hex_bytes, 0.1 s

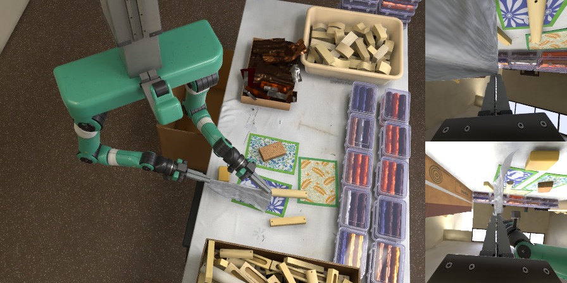R -15 1660 740, 94 29 -19, 20 0 98, 2. L 222 1661 696, 73 39 -55, 52 20 83, 2. Base. Camera 1845, 0 88 48, 100 0 0

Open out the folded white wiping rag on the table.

7FB804802800800800F3F800800800800800800FFF800800800
